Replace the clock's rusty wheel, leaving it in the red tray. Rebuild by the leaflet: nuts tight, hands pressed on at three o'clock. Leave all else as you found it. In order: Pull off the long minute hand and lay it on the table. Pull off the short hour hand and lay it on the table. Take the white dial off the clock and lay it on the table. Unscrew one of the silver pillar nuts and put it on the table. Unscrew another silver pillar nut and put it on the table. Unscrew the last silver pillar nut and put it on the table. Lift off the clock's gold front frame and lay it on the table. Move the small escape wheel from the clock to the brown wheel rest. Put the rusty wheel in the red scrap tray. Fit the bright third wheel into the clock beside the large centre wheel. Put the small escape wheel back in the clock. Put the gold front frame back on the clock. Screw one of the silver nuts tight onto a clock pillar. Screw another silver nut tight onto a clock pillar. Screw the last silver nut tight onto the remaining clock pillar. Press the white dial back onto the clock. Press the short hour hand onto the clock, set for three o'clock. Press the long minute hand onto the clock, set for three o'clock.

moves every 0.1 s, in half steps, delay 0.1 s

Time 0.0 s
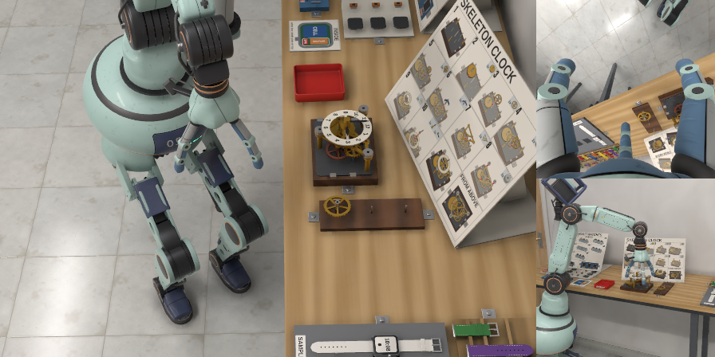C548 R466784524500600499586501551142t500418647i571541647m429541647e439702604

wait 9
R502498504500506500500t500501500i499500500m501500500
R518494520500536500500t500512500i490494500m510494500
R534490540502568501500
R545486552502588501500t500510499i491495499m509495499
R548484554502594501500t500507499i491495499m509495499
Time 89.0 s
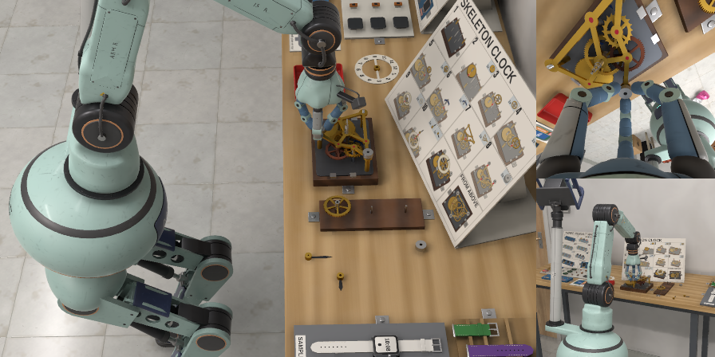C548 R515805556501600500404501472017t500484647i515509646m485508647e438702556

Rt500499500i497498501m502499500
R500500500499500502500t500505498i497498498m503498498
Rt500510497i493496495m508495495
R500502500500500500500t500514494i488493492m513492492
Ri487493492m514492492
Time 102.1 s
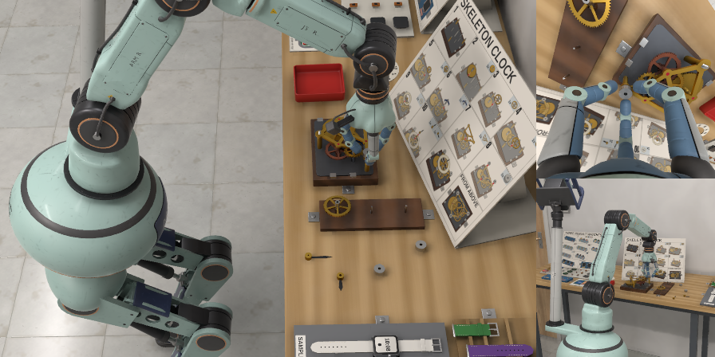C548 R537806539501600499515500599027t500478647i518510646m481511647e458711552

R500500500500616500500
R500500500500618500500
R500500500500616500500
R500500500500616500500
R500500500500618500500
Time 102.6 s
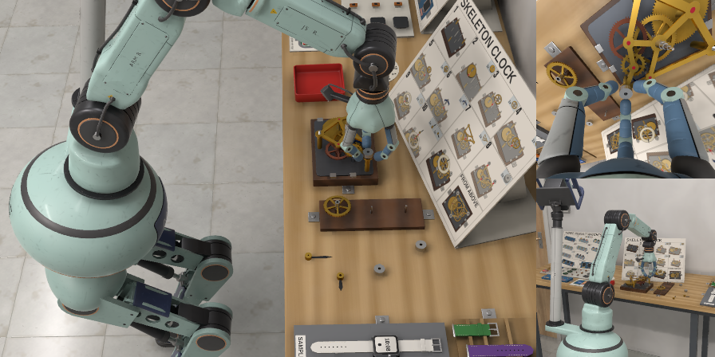C548 R537806539501600499595500530026t500479646i518511647m482511647e458711552

R500500500500618500500
R500500500500616500500
R500500500500616500500
R500500500500616500500
R500500500500616500500
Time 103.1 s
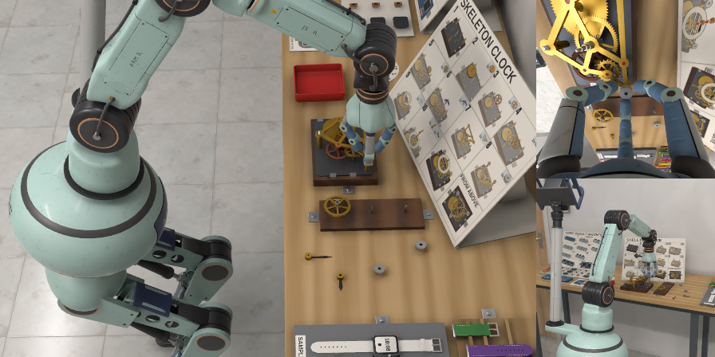C548 R537806539500600500560499420026t500479646i518511647m482511647e458711552

R500500500498618499500
R500500500498616499500
R500500500500616500500
R500500500500616500500
R500500500500618500500
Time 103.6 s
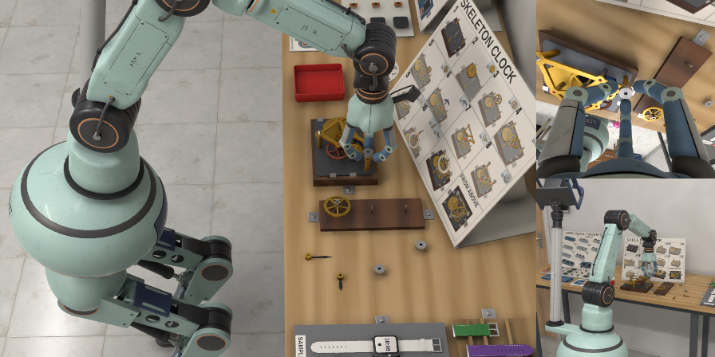C548 R537806539500600500464500407026t500479646i518511647m482511647e458711552

R500500500500618500500t500505500i495497500m505497500
R500500500500618500500
R500500500498608499500t500505500i495497499m505497499
R500500500498566499500i495497499m506497499
R500500500500522500500t500501500i498499499m502498499
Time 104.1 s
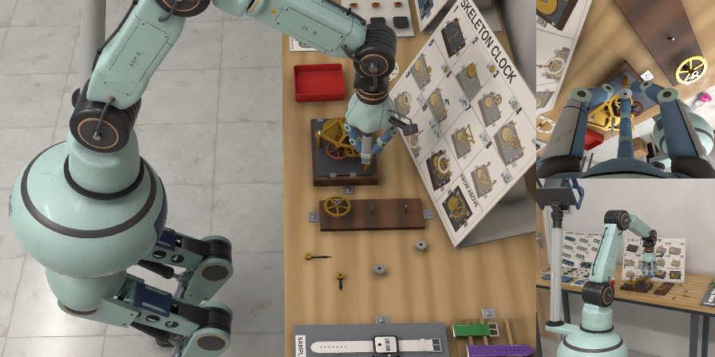C548 R537806539501600499401501484017t500483647i515508647m486509647e458711552

Rt500505497i493497496m507495496
Rt500509495i487494493m511492493
R500500500500492500500t500511495i485493492m514490492
R500498500500450500500m513490492
R500498500500406500500i487493493
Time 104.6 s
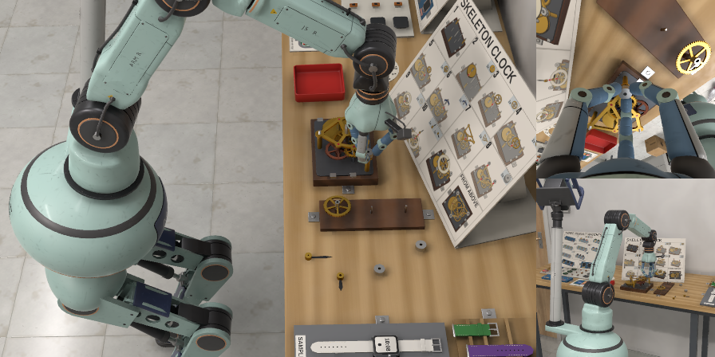C548 R537806539501600499402501481014t500485646i512508646m487508646e458711552

R502498501500386500500t500510495i488492493
R501498503500384500500m513492492
R499498502500382500500
R499498502500384500500
R500498500500384500500
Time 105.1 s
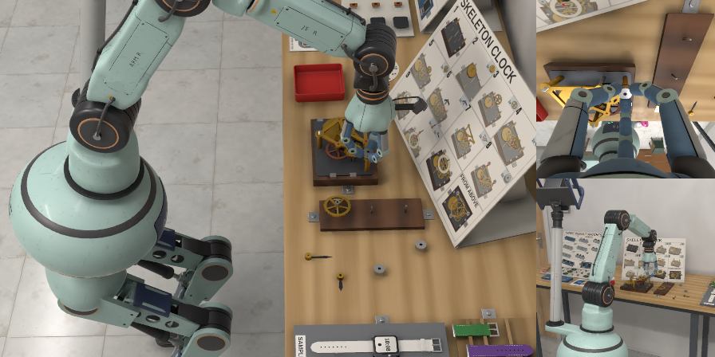C548 R537806539501600499481499402014t500485646i512508646m487508646e458711552

R500498500502382501500
R499498502502382501500
R499498502500382500500
R497498501500382500500
R498498499500384500500
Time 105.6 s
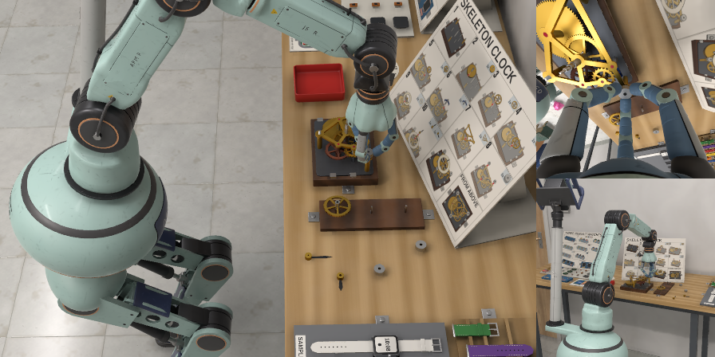C548 R537806539501600499580499441014t500485646i512508646m487508646e458711552

R498498499500384500500
R498498499500382500500
R498498499500382500500i488491493
R498498499500384500500
R498498499500384500500
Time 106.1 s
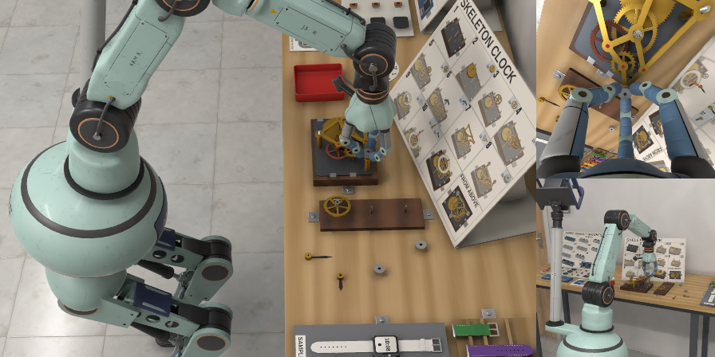C548 R537806539501600500593499536014t500485646i513508646m487508646e458711552

R498498499500382500500
R501498498500382500500
R501498498500384500500
R500498500498384499500
R500498500498384499500t500507497i491493495m510493495
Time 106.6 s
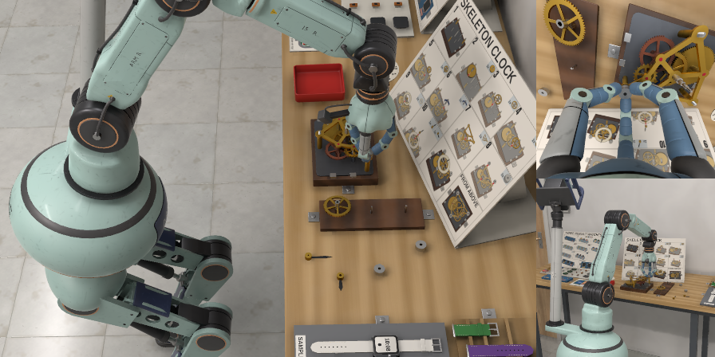C548 R537806539501600500508500600014t500485646i513507646m487508646e458711552

R501498498500384500500t500503499i497498499m503498499
R501498498500390500500t500499500i501501500m499501500
R500498500500432500500t500497500i503502500m498502500
R500500500500486500500t500496499i504501499m497502499
R500500500500546500500t500497500
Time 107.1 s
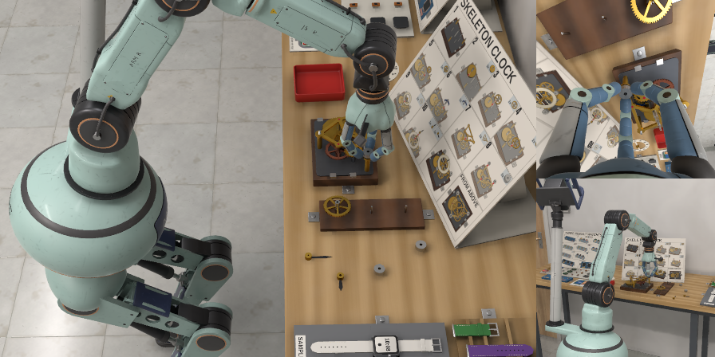C548 R537805539501600500431501573020t500482646i515509646m485509647e458711552

R500500500500594500500i502501500m497501500
R500500500500614500500i502501500
R500502500500616500500t500499500
R500500500500618500500t500499500
R500500500500618500500
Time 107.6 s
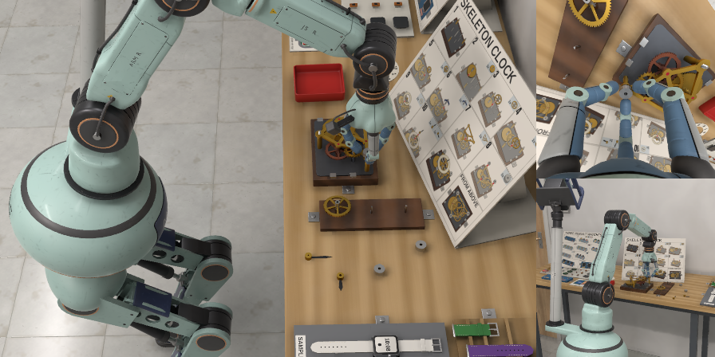C548 R537805539501600500515500599025t500480646i518510646m482510646e458711552

R500500500500616500500
R500500500500616500500
R500500500500616500500
R500500500502616501500
R500500500502616501500
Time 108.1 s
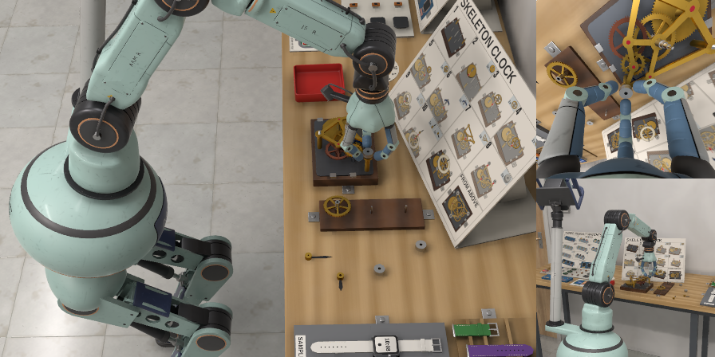C548 R537805539501600499595499530026t500479646i518510646m482510647e458711552

R500500500500618500500
R500500500500618500500
R500500500500618500500
R500500500500616500500
R500500500500614500500
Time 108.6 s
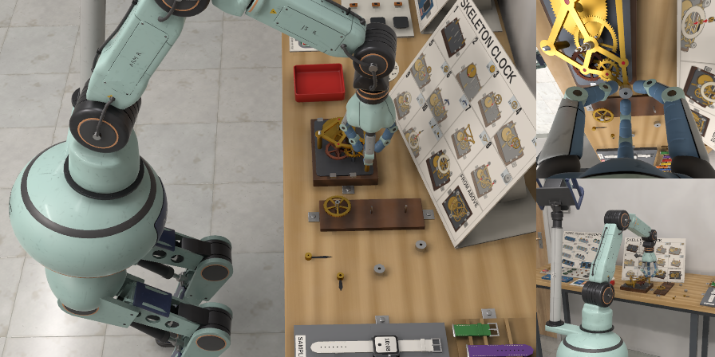C548 R537805539501600500567499426026t500479646i518510646m482510647e458711552

R500500500500614500500
R500500500500618500500
R500500500500618500500
R500500500500616500500
R500500500500616500500
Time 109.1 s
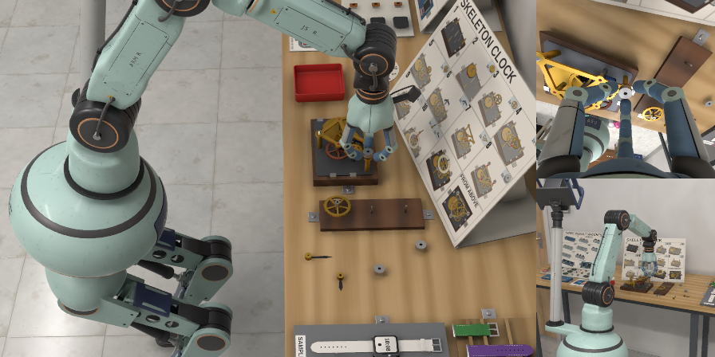C548 R537805539501600500464500407026t500479646i518510646m482510647e458711552

R500500500500616500500t500504500i496498500m504498500
R500500500499618502500
R500500500499610502500t500504500m504497500
R500500500498568499500t500504500i496498500m504497500
R500500500498524499500t500499500m501500500
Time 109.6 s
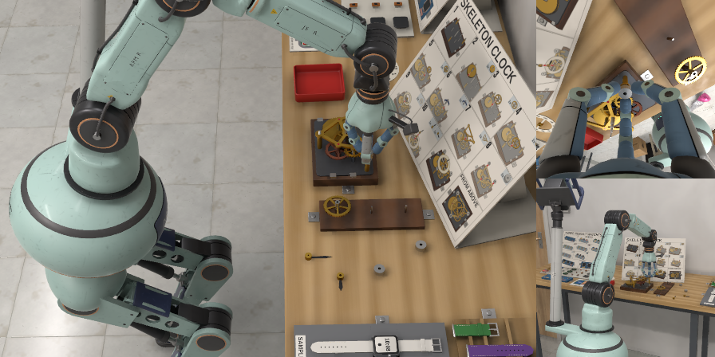C548 R537805539501600500401500484018t500483647i515508646m485509647e458711552

Rt500499500i496498501
Rt500504499i497499499m505497498
R500500500500490500500t500508497i493496496m510494495
R500500500500450500500t500506498i495497496m508495496
R500500500500406500500t500506498i493496496m509495496
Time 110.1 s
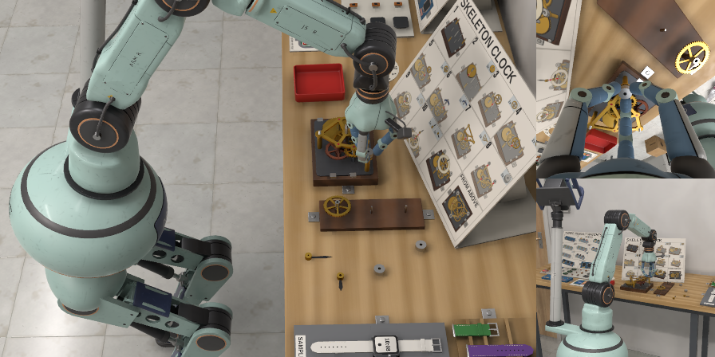C548 R537805539501600499404501472015t500484647i513507646m486508647e458711552

R500500500500388500500t500507497i492495496m510495495
R500500500500382500500t500508496i491495495m512494494
R500500500500382500500t500509495i490494494m513493493
R500500500502384501500t500510495i488493493m514492492
R500500500502384501500t500511495m515492492
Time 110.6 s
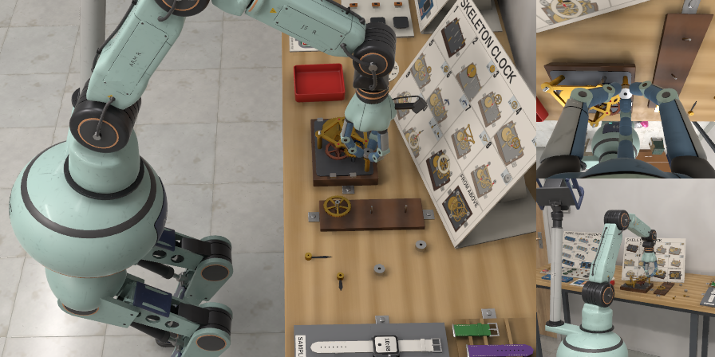C548 R537805539501600499471500404014t500485646i513507646m487508647e458711552

R500498500500384500500
R500498500500382500500
R500500500500382500500
R500500500500384500500
R500498500500382500500
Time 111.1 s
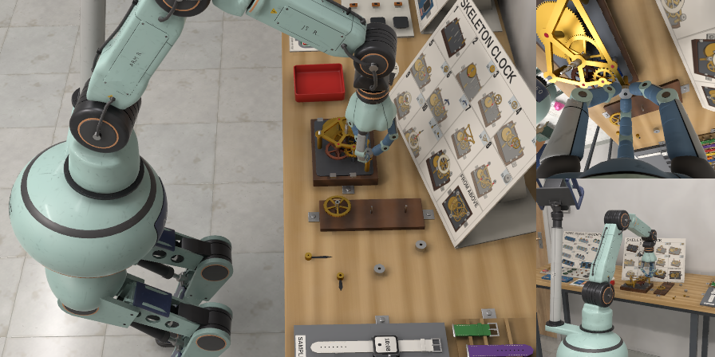C548 R537805539501600500573499431014t500485646i513507646m487508647e458711552

R500498500500382500500
R500500500500384500500
R500500500500382500500
R500500500500382500500
R500498500500384500500
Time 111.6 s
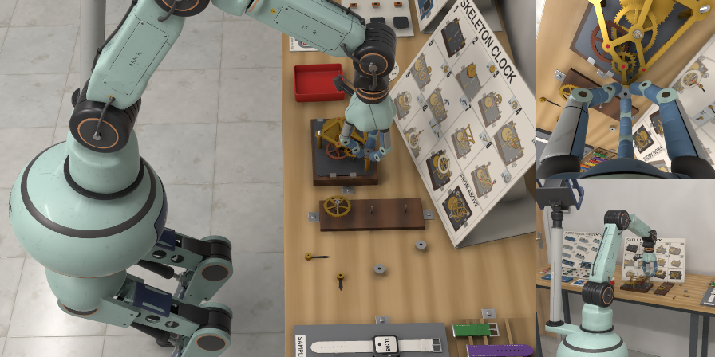C548 R537805539501600500593499536014t500485646i513507646m487508647e458711552

R500498500500382500500
R500500500500382500500
R500500500500382500500
R500500500500384500500
R500500500500384500500t500508496i491496495m512494494
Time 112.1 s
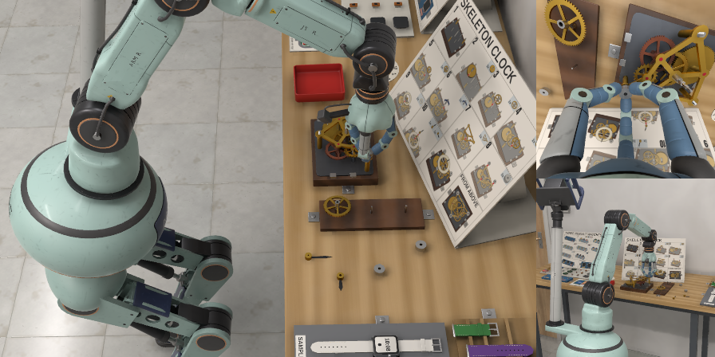C548 R537805539501600500508500600014t500485646i513507646m487508647e458711552

R500498500500384500500t500503499i497499499m504498498
R500498500498390499500t500499500i501500500m499500500
R500500500498432499500t500497500i503501500m497502500
R500500500500484500500t500496500i504501500m497502500
R500500500500546500500
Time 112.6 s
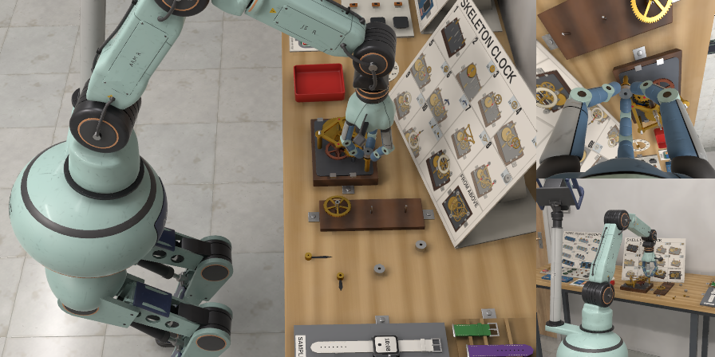C548 R537805539501600499431501572019t500482646i515508646m485509647e458711552

R500500500500594500500i502501500m497501500
R500500500500614500500t500499500i501501500
R500500500500616500500i501501500
R500500500500616500500t500499500i501501500
R500500500500618500500
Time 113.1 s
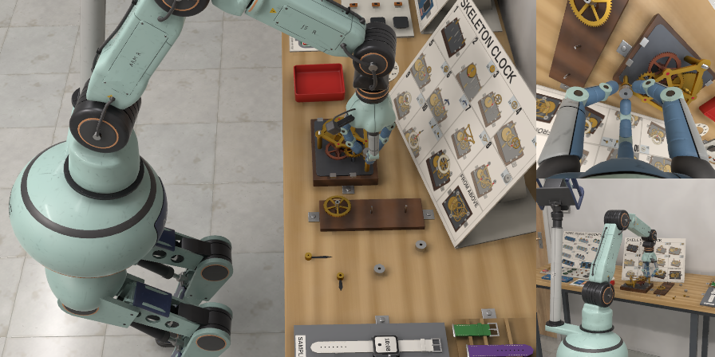C548 R537805539501600499526500597025t500479646i518510646m482510647e457711552

R500500500502616501500
R500500500502616501500
R500500500500618500500
R500500500500616500500
R500500500500616500500
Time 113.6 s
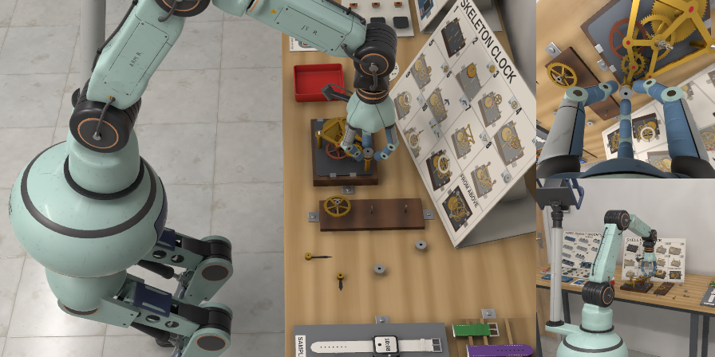C548 R537805539501600500596499529026t500479647i518510646m482510647e458711552

R500500500500616500500
R500500500500616500500
R500500500500618500500
R500500500500618500500
R500500500500616500500
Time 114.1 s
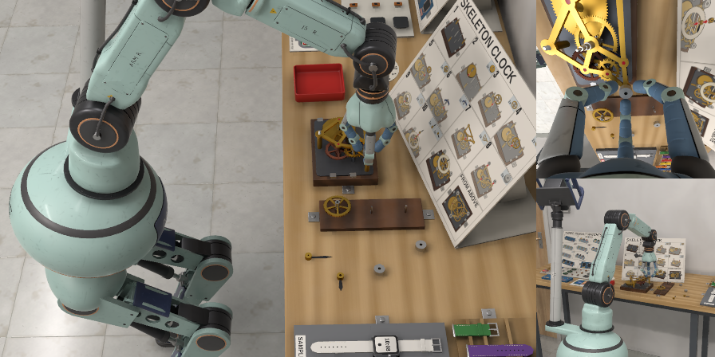C548 R537805539501600500568499427026t500479647i518510646m482510647e458711552

R500500500500618500500
R500500500500618500500
R500500500500616500500
R500500500500618500500
R500500500498616499500
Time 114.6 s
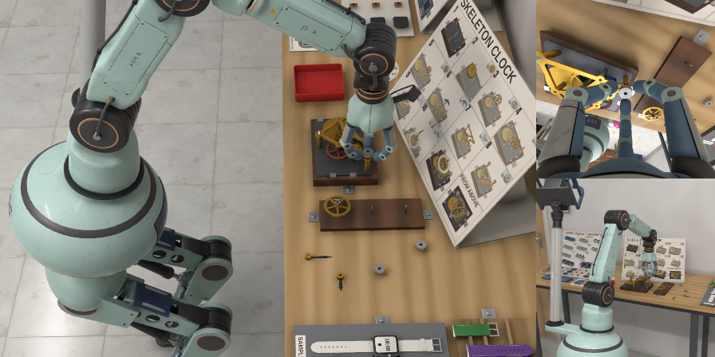C548 R537805539501600500464500407026t500479647i518510646m482510647e458711552

R500500500498616499500t500505500i496498500m505497500
R500500500500618500500
R500500500500610500500t500505500i496498500m505497499
R500500500500566500500t500505500i496498500m505497499
R500500500500522500500t500500499i496498500m501499499
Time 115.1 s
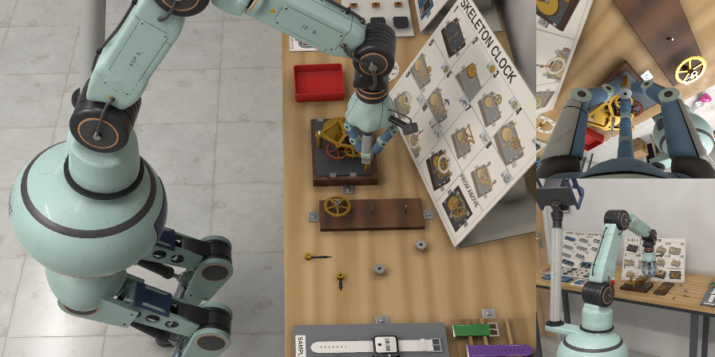C548 R537805539501600499401501485017t500484647i515508646m486509647e457711552

Rt500501499i499500499m502498499
Rt500506497i494497496m507495496
R500500500500490500500t500510496i491495494m511493494
R500500500500450500500
R500500500500406500500t500508497i492495496m510493495
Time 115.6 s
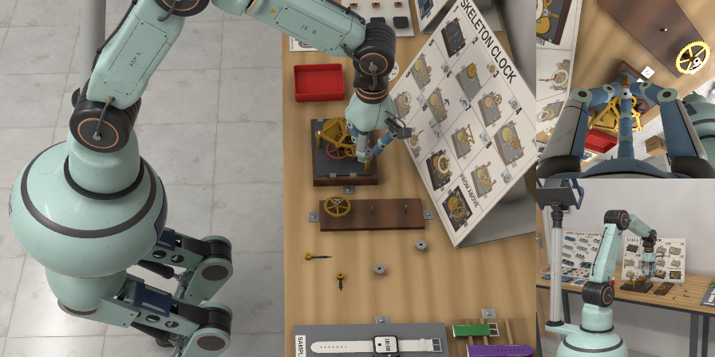C548 R537805539501600499402501481015t500485646i513508646m487509647e457711552

R500500500500386500500i492494496
R500498500500384500500t500509496i491493495m512492493
R500498500500382500500t500510495i490492494m513492492
R500500500500380500500t500511495i489491494m514492492
R500500500500382500500
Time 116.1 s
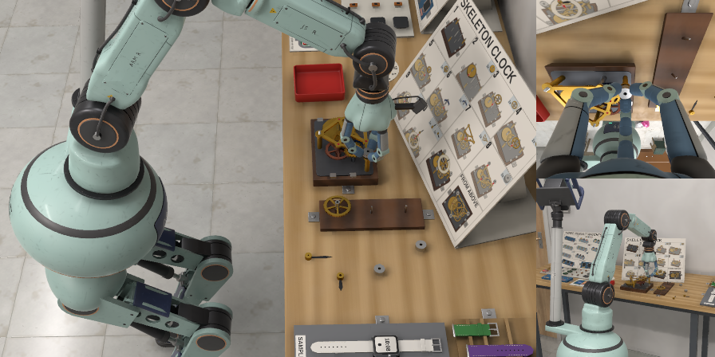C548 R537805539501600499481500402014t500485646i512508646m487508646e457711552

R500500500500384500500
R500500500500382500500
R500500500500382500500
R500500500499382502500
R500500500499384502500
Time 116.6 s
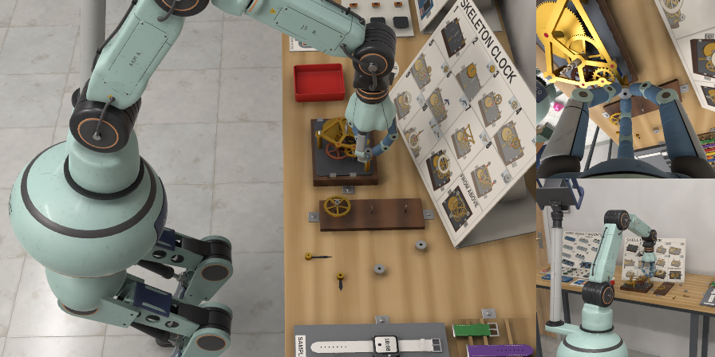C548 R537805539501600500573499432014t500485646i512508646m487508646e458711552

R500500500500384500500
R498500499500382500500
R498500499500382500500
R500500500500384500500i489490493
R500500500500384500500
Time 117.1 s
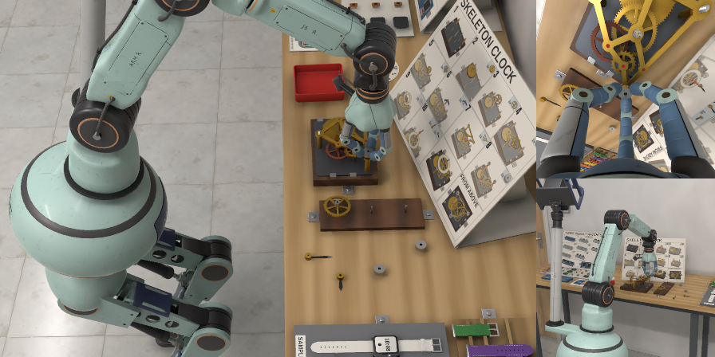C548 R537805539501600500593499536014t500485646i512508646m487508646e458711552

R500500500500382500500
R500500500500382500500
R500500500500384500500
R500500500500382500500
R500500500500382500500t500508496i492493495m510493495
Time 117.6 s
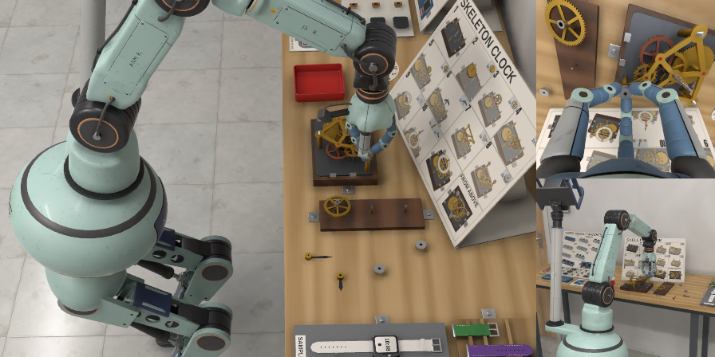C548 R537805539501600500508500600014t500485646i513507646m488508646e458711552

R500500500498384499500t500503499i497497499m503498499
R500500500498392499500t500499500i501501500m499501500
R500500500500432500500t500497500i503502500m498502500
R501500498500484500500t500496500i504502500m497502500
R501500498500546500500m497502500
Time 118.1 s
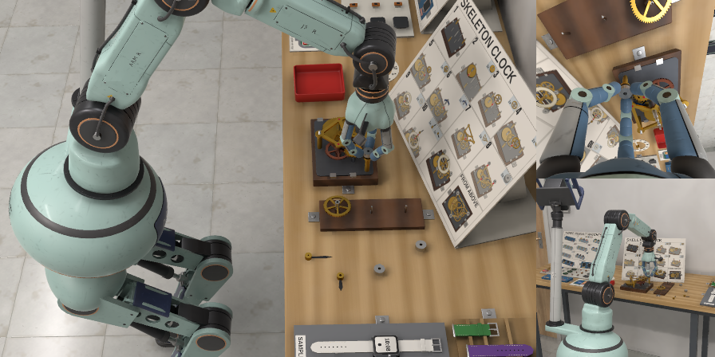C548 R537805539501600499430501572019t500482647i514509646m486510647e458711552

R500500500500594500500
R500500500500614500500t500499500i502501500m498500500
R500500500500618500500t500499500
R500500500500618500500
R500500500500618500500
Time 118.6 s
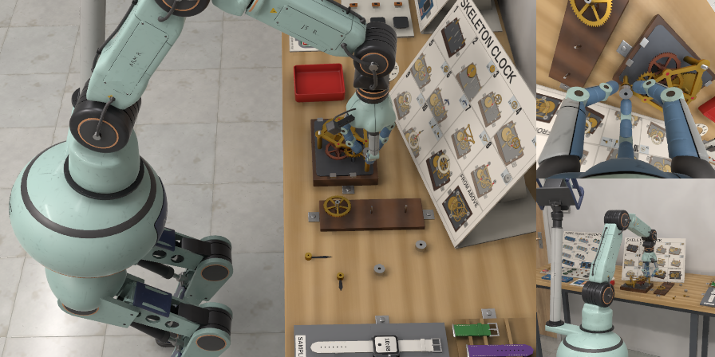C548 R537805539501600499515501599025t500480647i518511646m482511647e458711552

R500500500500616500500
R500500500500618500500
R500500500500618500500
R500500500500616500500
R500500500500616500500
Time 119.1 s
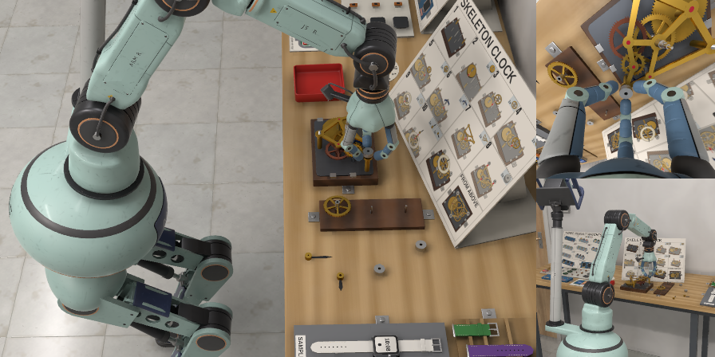C548 R537805539501600499596500529026t500479647i518511646m482511647e458711552

R500500500500618500500
R500500500501616498500
R500500500501616498500
R500500500500616500500
R500500500499616502500
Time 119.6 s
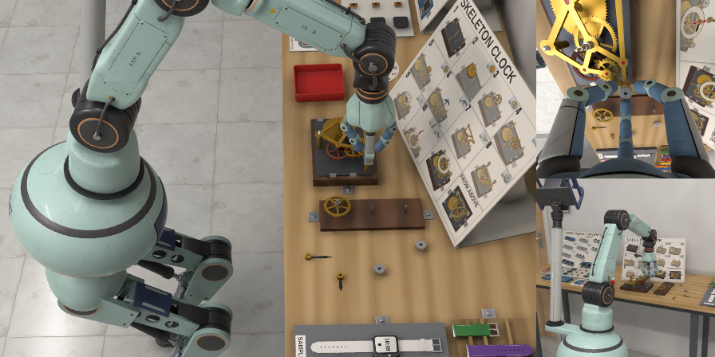C548 R537805539501600500568499427026t500479647i518511646m482511647e458711552

R500500500500616500500
R500500500500616500500
R500500500500616500500
R500500500500618500500
R500500500498618499500
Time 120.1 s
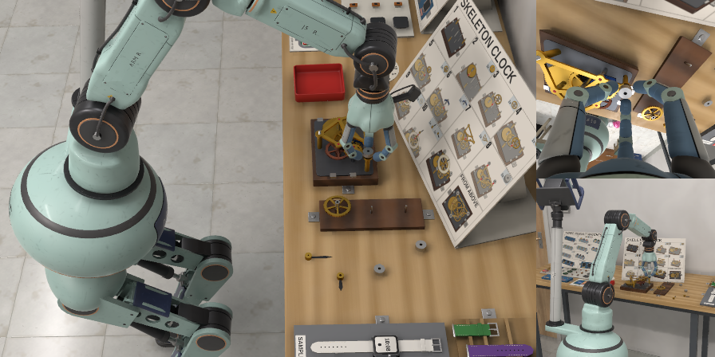C548 R537805539501600500454500411026t500479647i518511646m482511647e458711552

R500500500498616499500t500506500i496497500m505497500
R499500502500616500500
R500500500500608500500t500506500i496497500m505497500
R500500500500568500500t500501500i496498500m505497500
R500500500i498499500m501499499
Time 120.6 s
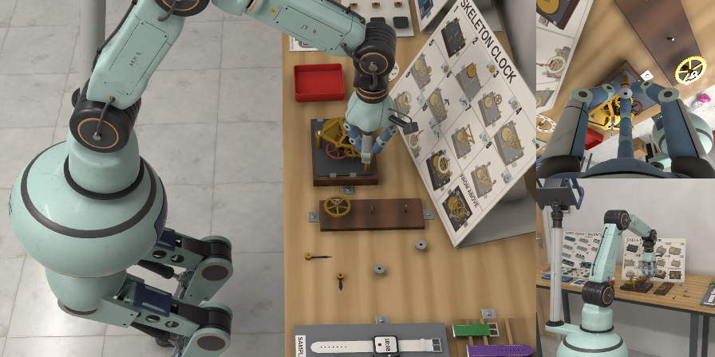C548 R537805539501600499401501484017t500484648i515508647m486509647e458711552

Rt500506497i494498497m506495496
R500500500500500500500t500511495i489495494m510493493
Rt500513494i486493492m514490492
R500500500500492500500
R500500500500450500500i486494493
R500498500500406500500m514490492
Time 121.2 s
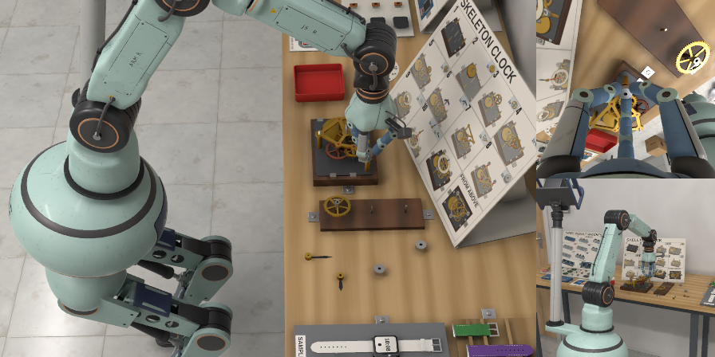C548 R537805539501600499402501481014t500485647i513507646m487508647e458711552

R500498500500388500500i487494493
R499500502500386500500
R499500502500386500500
R500498500500382500500
R498498499500384500500
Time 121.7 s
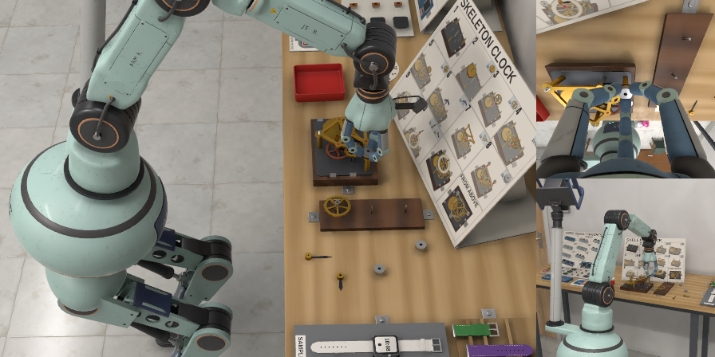C548 R537805539501600499470500405014t500485647i513507646m487507647e458711552

R498500499500384500500
R498500499500384500500
R498498499500384500500
R498498499500386500500
R500500500500384500500
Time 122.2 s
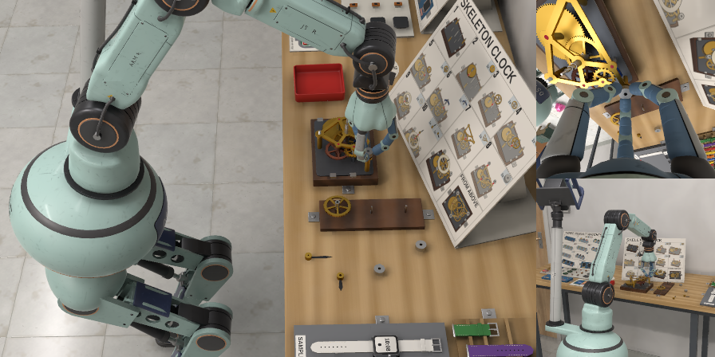C548 R537805539501600499572499431014t500485647i513507646m487507647e457710552

R500500500500384500500
R500498500499384502500
R501498498499384502500
R501500498500384500500
R501500498500384500500i488494493m515492491
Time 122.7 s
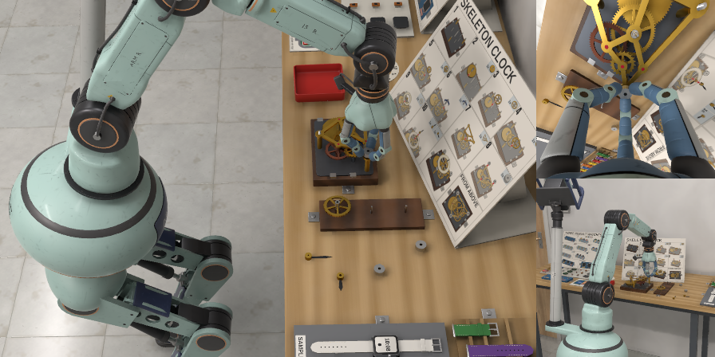C548 R537805539501600499594500534014t500485647i513507646m487507647e458711552

R501498498500384500500
R500498500500382500500
R500500500500384500500
R500500500500384500500
R500498500500382500500
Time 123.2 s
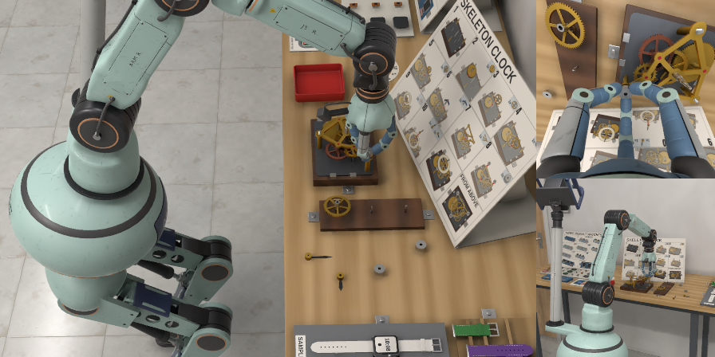C548 R537805539501600499513500599014t500485647i513507646m487508647e458711552

R500498500500384500500
R500498500500388500500
R500496500500390500500
R500496500500400500500
R500498500500438500500
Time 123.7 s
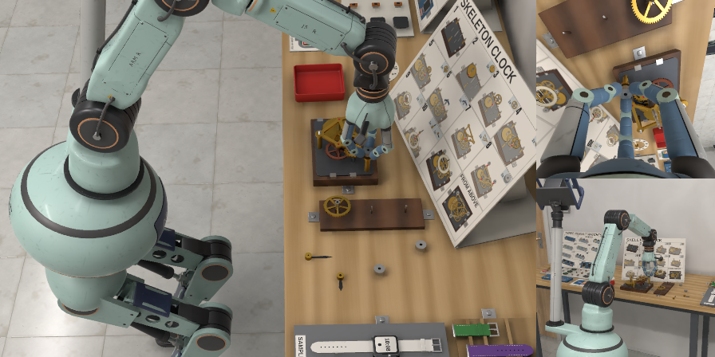C548 R537804539501600500419501559014t500486647i513507646m487508647e457711552

R500500500500478500500
hold
hold
R501482498500510500500i487495494m514490492
R502462494500524500500
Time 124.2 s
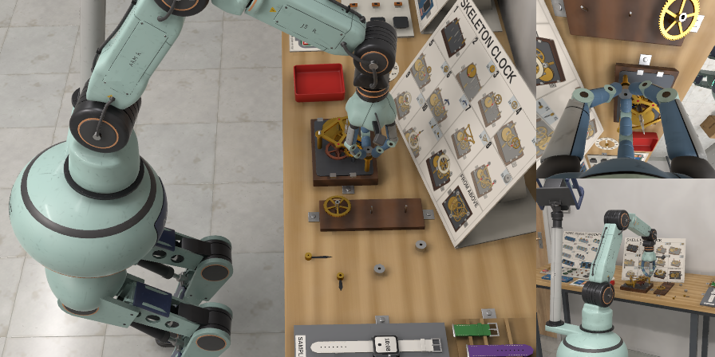C548 R537804539501600500410501544014t500486647i513507646m487508647e457710552

R509452470500552500500
R518452442500578500500
R524468418500592500500
R527488403499598502500
R527498400499598502500
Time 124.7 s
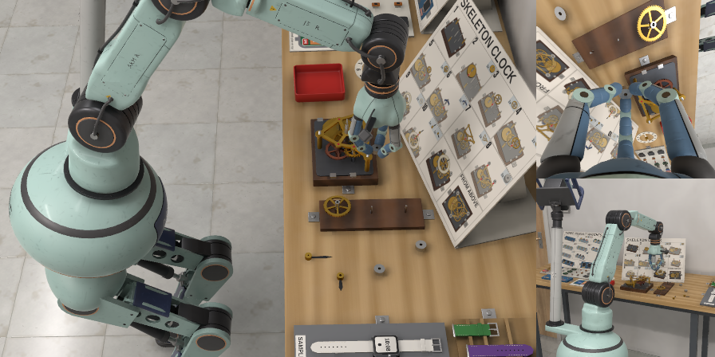C548 R541793524501600500455501589014t500486647i513507646m487508647e461713546

R528500401500596500500
R530500399498598499500
R528502401498596499500
R528502401498596499500
R528500401500596500500
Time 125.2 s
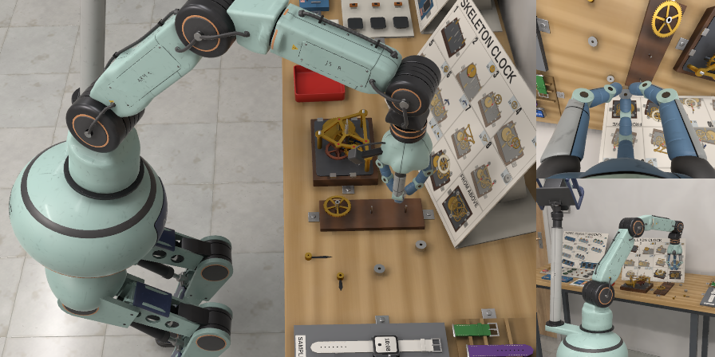C548 R549793497501600500545500590014t500486647i512507646m487508647e472726533

R530502399500600500500
R528504405498592499500t499511495m515491491
R520512431498570499500
R512520457500550500500
R509520470500540500500
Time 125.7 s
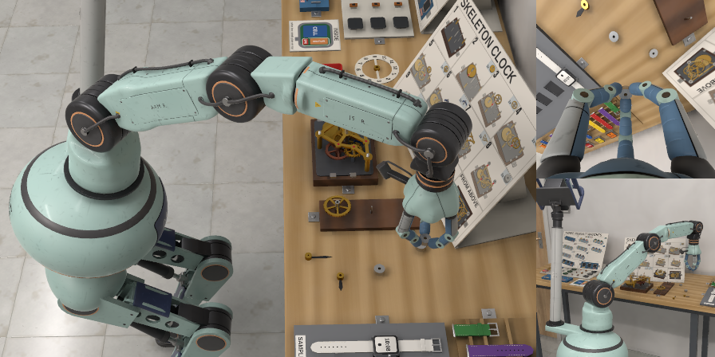C548 R556795473500600500597500526014t500486647i513507646m487508647e482747517

R510522471498538499500
R510522471498536499500
R507534478500542500500
R503550488500550500500
R501556496500552500500
